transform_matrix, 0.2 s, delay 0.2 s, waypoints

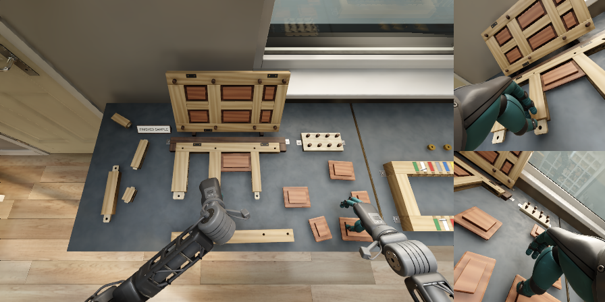R 250 -426 61, 0 1 -100, 100 -5 0, 55, tips 15 11 125, 23 82 125, 6 81 125, -10 40 66. L 331 44 75, 3 1 -100, -96 -28 -4, 5, tips 15 -33 124, 24 -55 126, 6 -51 125, -10 -40 66. Base. Head 0 69. Camera 216 1 786, 36 0 -93, 0 -100 0
right matrix: 0.048 0.999 0.003 0.250 0.999 -0.048 0.012 -0.426 0.012 0.002 -1.000 0.061; gripper: 0.055; thumb: 0.015 0.011 0.125; index: 0.023 0.082 0.125; middle: 0.006 0.081 0.125; ring: -0.010 0.040 0.066
left matrix: 0.281 -0.959 0.034 0.331 -0.960 -0.281 0.013 0.044 -0.003 -0.036 -0.999 0.075; gripper: 0.005; thumb: 0.015 -0.033 0.124; index: 0.024 -0.055 0.126; middle: 0.006 -0.051 0.125; ring: -0.010 -0.040 0.066
base: 0.000 0.000 0.000
head: -0.001 1.200

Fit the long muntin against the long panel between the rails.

right matrix: 0.056 0.998 0.003 0.210 0.998 -0.056 0.012 -0.498 0.012 0.002 -1.000 0.053; gripper: 0.056; thumb: 0.014 0.011 0.125; index: 0.023 0.081 0.125; middle: 0.006 0.082 0.125; ring: -0.010 0.041 0.065
left matrix: 0.026 -0.999 0.038 0.293 -1.000 -0.026 -0.001 -0.032 0.002 -0.038 -0.999 0.060; gripper: 0.000; thumb: 0.015 -0.041 0.124; index: 0.024 -0.050 0.126; middle: 0.006 -0.052 0.125
base: 0.000 -0.001 0.000
head: 0.000 1.200
